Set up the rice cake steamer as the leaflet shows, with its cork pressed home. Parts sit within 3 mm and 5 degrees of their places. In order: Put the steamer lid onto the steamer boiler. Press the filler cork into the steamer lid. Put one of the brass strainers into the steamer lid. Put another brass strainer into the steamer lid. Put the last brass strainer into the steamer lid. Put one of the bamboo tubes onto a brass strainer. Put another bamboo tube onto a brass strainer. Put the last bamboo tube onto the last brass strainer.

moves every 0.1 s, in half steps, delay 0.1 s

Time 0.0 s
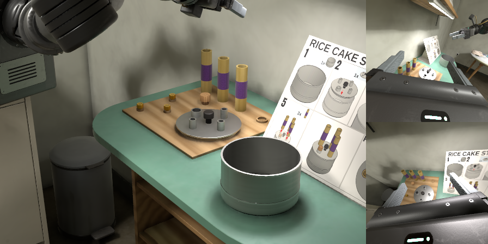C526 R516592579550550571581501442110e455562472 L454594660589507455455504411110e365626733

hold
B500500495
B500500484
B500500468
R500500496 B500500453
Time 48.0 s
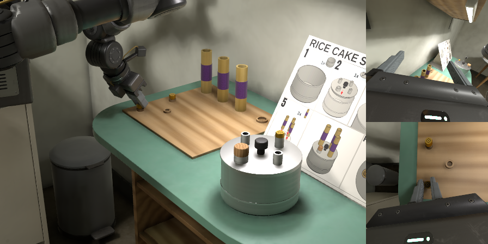C526 R465678642538583541574499432018e482585587 L481594678592507462462503408110e383622746

R502470496
R509450486500502500500
R517440473500506500500
R536446445500510500500
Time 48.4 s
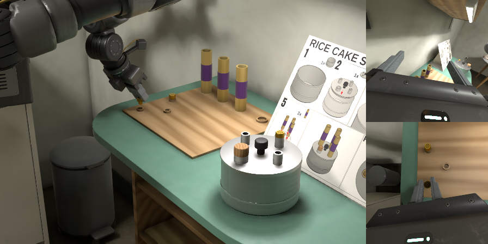C526 R467669639539583540572500431018e483577584 L481594679592507462462503408110e383622746

R553460420500514500500e529450427
R562470404500516500500
R562472400500518500500
R560474402498518500500
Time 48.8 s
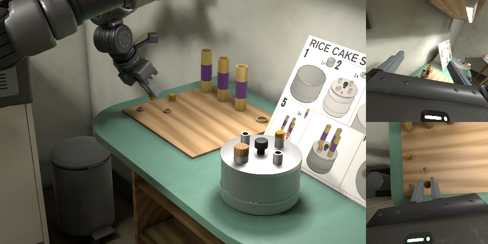C526 R478662622542583536565500424018e489569568 L481594678592507462462503408110e383622746

R562474402498518500500
R562474402500518500500
R562472402500518500500
R564472403500516500500e505480372
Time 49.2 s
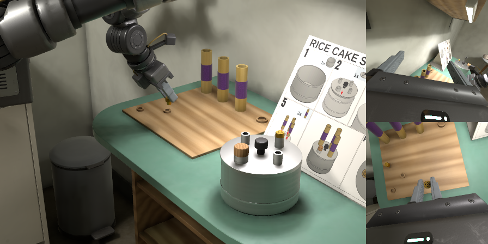C526 R490657602547583531555500417018e494565545 L481594678592507462462503408110e383622746

R562472402500516500500
R560472402500518500500
R560472402500518500500
R562472402500518500500
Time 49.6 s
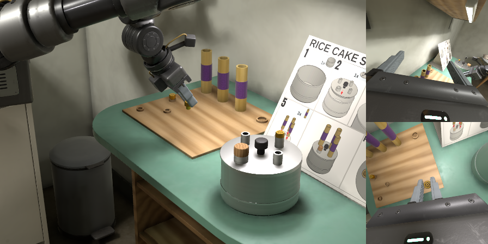C526 R503651583550583525545500411018e492563518 L481594678592507462462503408110e383622746

R562474402500518500500
R562474402498518500500e463506388
R562474402498518500500e458508398
R562474402500520500500e456510410
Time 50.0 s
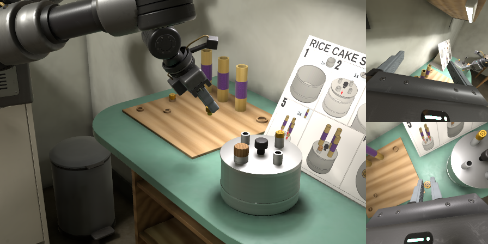C526 R515646563552583519534500406018e485565494 L481594678592507462462503408110e383622746

R560478400500522498500e455512416
R562480400500518498500
R562482400500514500500
R562486400500514500500
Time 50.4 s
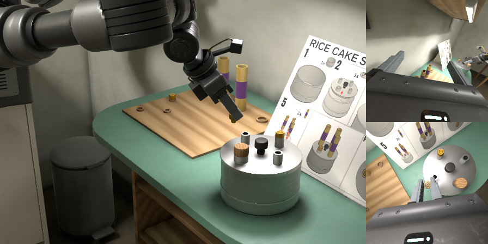C526 R528642543554583512522500402018e475569478 L481594678592507462462503408110e383622746

R560494402498516500500
R556500410498516498500e473518465
R547506424500514498500e481512477
R530512451500512498500e491514486
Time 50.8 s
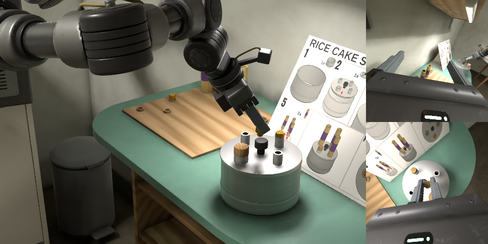C526 R539642525555583507512500401018e470574470 L481594678592507462462503408110e383622746

R515518477e500514496
R506514490498504500500e502506500
R502508496
hold
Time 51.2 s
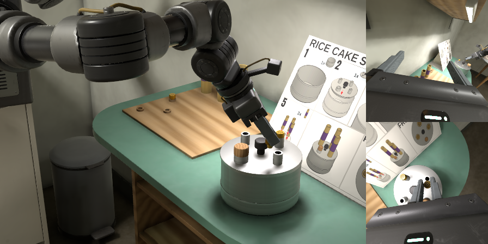C526 R541644522555583504508499400018e470575469 L481594678592507462462503408110e383622746

hold
hold
hold
R510502502
R520506505
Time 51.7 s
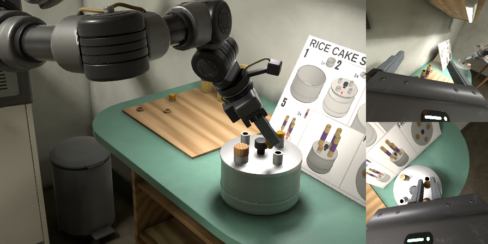C526 R541645522555583504508499400018e470575469 L481594678592507462462503408110e384622746

R524508505
R518512503
R510514500
R504516500
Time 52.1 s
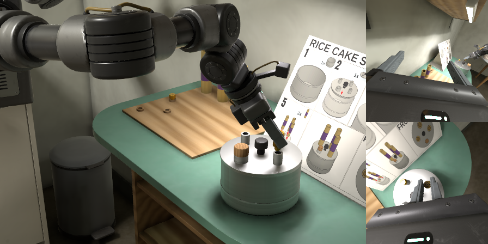C526 R545647522555583504508499400018e472576471 L481594678592507462462503408110e383622746

R500518500
R498518500
hold
R500504500
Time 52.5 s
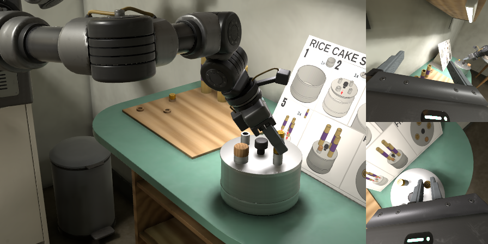C526 R545650522555583504508499400018e472577471 L481594678592507462462503408110e383622746

hold
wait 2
R500500500500500500514
hold
hold
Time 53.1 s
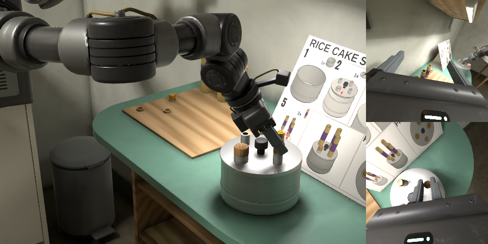C526 R545650522555583504508499400025e472577471 L481594678592507462462503408110e383622746

hold
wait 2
R500486500502498500500
R498470504502496500500
R489458524500492498500
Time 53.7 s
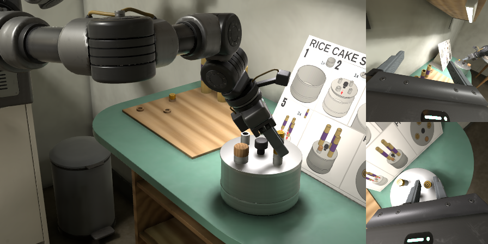C526 R545649522555583505509500400032e472577471 L481594678592507462462503408110e383622746

R478456549500488498508
R467474579500486498500e517472527
R460496600500486498500e530474543
R453510612500484498500e540478558
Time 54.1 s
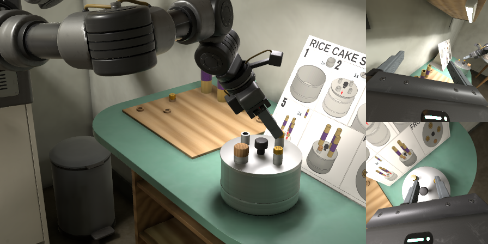C526 R540642534556582510517500401040e475572476 L481594678592507462462503408110e383622746

R453512612502484498500e541482564
R453510610502484498500e541480570
R451510612502484498500
R449512614502484500500
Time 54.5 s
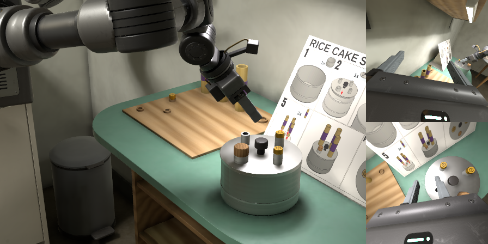C526 R531644556556581516528500404040e483568490 L481594678592507462462503408110e383622746

R451512612500486500500
R453514610500486498500e538488604
R453514612502484498500e532488607
R451516610502484498500e526492609
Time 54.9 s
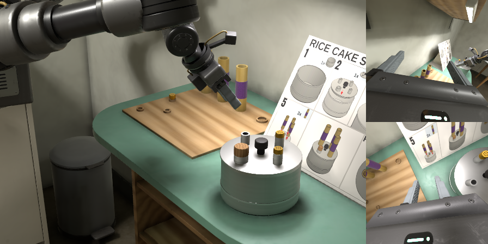C526 R522647579555581522537500407040e491566511 L481594678592507462462503408110e383622746

R449518610502484498500e521500611
R451520610502484498500e515504615
R451522610500484498500
R451522610500484498500
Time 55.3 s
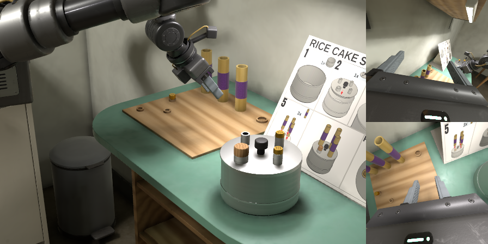C526 R512651601553580529547501412040e494566534 L481594678592507462462503408110e383622746

R451524610502484498500
R451526608502484498500
R454528606502486498500e486522603
R453528608502486498500
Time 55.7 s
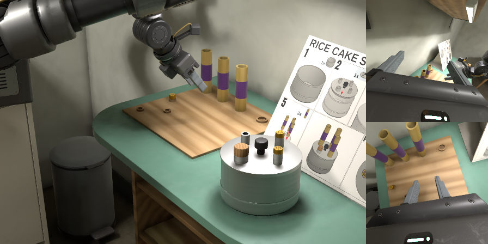C526 R503656623551579535556500417040e493570556 L481594678592507462462503408110e383622746

R451530608502484498500
R452530608502484498500
R454532604502484498500
R460540590502484498500e475540571
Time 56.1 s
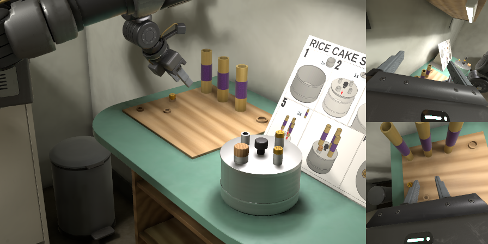C526 R493662645548578540564500424040e489577574 L481594678592507462462503408110e384622746

R469550569500486498500
R482546541500490498500
R491534518502494498500
R498520502502496500500
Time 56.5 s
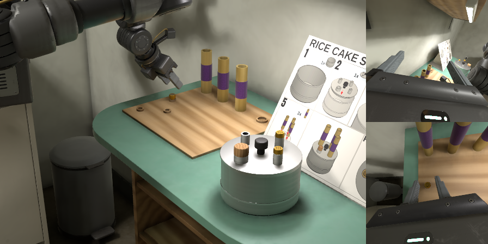C526 R488671657545578544570499429040e486585582 L481594679592507462462503408110e383622746

R500510498
hold
hold
hold
